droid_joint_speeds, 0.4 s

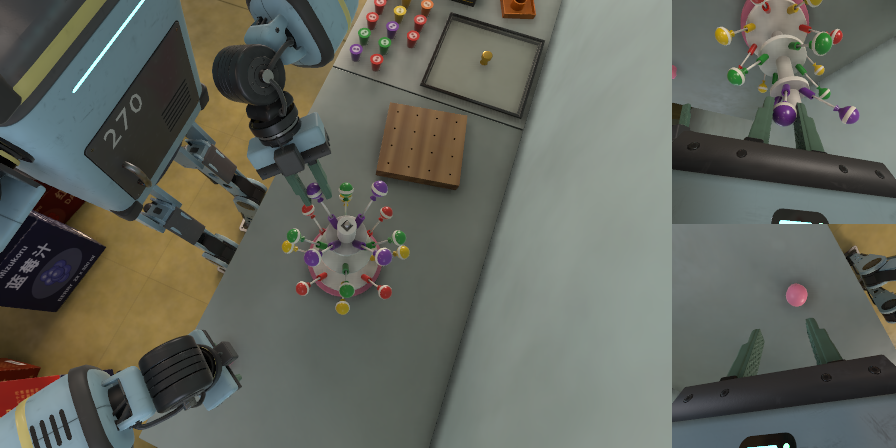R joints 99 72 -106 123 77 -74 -7, 354 -344 914, 0 -1 -100, -87 49 0, 53. L joints 109 18 -93 122 61 -79 50, 411 -31 1071, 49 -25 -84, 77 57 28, 25. Torso joints 492. Base. Camera 532 -232 1609, -13 29 -95, 93 37 -1

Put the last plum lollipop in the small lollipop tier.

[-0.27, 0.03, -0.13, 0.06, -0.33, 0.23, 0.04, 0.51, 0.00, 0.00, 0.00, 0.00, 0.00, 0.00, -0.01, 0.57, 0.000, 0.000, 0.000, 0.000]
